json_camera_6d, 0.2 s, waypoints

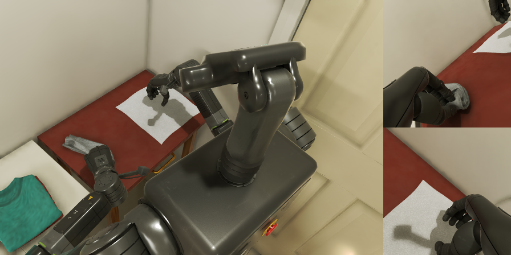R -131 -107 1187, -14 63 76, -80 -53 29, 38, tips 15 20 124, 21 73 126, 4 73 125, -13 74 122, -27 75 109. L -287 108 1019, -25 22 94, 36 92 -12, 1, tips 15 -36 125, 21 -53 126, 4 -51 126, -12 -47 122, -28 -49 109. Base. Camera 1699, 14 -63 -76
{"right": {"position": [-0.131, -0.107, 1.187], "rotation": [-0.584, 0.568, -0.580, -0.799, -0.527, 0.290], "gripper": 0.038, "thumb": [0.015, 0.020, 0.124], "index": [0.021, 0.073, 0.126], "middle": [0.004, 0.073, 0.125], "ring": [-0.013, 0.074, 0.122], "little": [-0.027, 0.075, 0.109]}, "left": {"position": [-0.287, 0.108, 1.019], "rotation": [0.898, -0.311, 0.312, 0.362, 0.925, -0.119], "gripper": 0.001, "thumb": [0.015, -0.036, 0.125], "index": [0.021, -0.053, 0.126], "middle": [0.004, -0.051, 0.126], "ring": [-0.012, -0.047, 0.122], "little": [-0.028, -0.049, 0.109]}, "base": [0.000, 0.000, 0.000]}

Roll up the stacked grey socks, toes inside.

{"right": {"position": [-0.131, -0.107, 1.187], "rotation": [-0.584, 0.568, -0.580, -0.799, -0.527, 0.290], "gripper": 0.038, "thumb": [0.015, 0.020, 0.125], "index": [0.021, 0.073, 0.126], "middle": [0.004, 0.074, 0.126], "ring": [-0.013, 0.073, 0.121], "little": [-0.027, 0.076, 0.109]}, "left": {"position": [-0.285, 0.100, 1.006], "rotation": [0.867, -0.401, 0.295, 0.471, 0.852, -0.227], "gripper": 0.000, "thumb": [0.015, -0.039, 0.124], "index": [0.021, -0.048, 0.125], "middle": [0.004, -0.048, 0.125], "ring": [-0.012, -0.047, 0.122], "little": [-0.028, -0.049, 0.109]}, "base": [0.000, 0.000, 0.000]}
